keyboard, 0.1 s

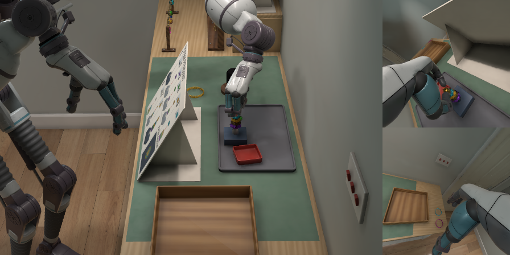R -233 729 1132, 0 100 0, 85 0 -52, 119, tips 21 -14 152, 30 130 154, 6 130 155. L 126 1036 1607, 2 100 0, 45 -1 90, 7, tips 24 -38 133, 26 -78 135, 9 -54 93. Base. Camera 1150, -1 56 83, 100 2 0

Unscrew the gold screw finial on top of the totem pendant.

L> a1 e13
